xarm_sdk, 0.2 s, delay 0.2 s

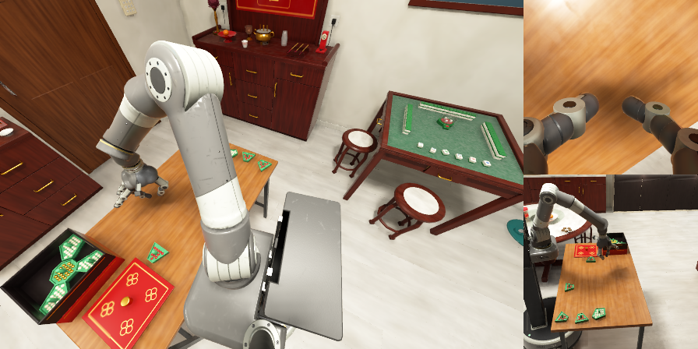R 505 -172 159, 9 6 -99, 84 53 10, 22, tips 0 -24 176, 30 125 157, 0 21 178, -30 124 157. Base. Head -76 53. Camera -42 85 812, 15 -58 -80, -97 -25 0
arm.set_servo_cartesian([505.3, -171.9, 159.0, 174.0, 0.0, 122.4])
arm.set_gripper_position(121)
arm.move_thumb(0.0, -23.8, 176.2)
arm.move_index(30.3, 124.6, 157.1)
arm.move_middle(0.0, 21.3, 178.3)
arm.move_ring(-30.3, 124.2, 157.0)
base.move(0.0, 0.0, 0.0)
head.move(-75.7, 53.2)

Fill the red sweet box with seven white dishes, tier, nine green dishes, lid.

arm.set_servo_cartesian([462.6, -286.3, 159.3, 174.7, 0.1, 121.7])
arm.set_gripper_position(125)
arm.move_thumb(0.0, -23.9, 176.2)
arm.move_index(30.3, 124.7, 157.0)
arm.move_middle(0.0, 20.5, 178.3)
arm.move_ring(-30.3, 123.9, 157.5)
base.move(-0.1, 0.0, 0.0)
